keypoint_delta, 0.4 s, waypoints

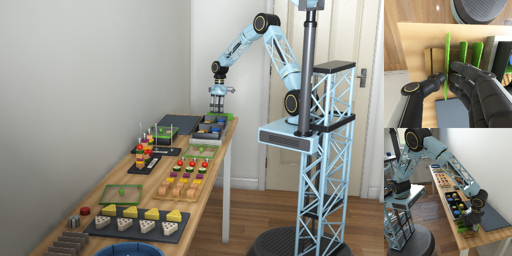R 165 755 3057, -4 99 -14, -24 -15 -96, 8, tips 0 -17 176, 30 15 178, 0 15 178, -30 15 178. Base. Camera 1688, 0 27 96, 100 0 0

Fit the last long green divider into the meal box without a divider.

R500500500498499492502501508t500504500i500496500m500494500r500495500 B500500500
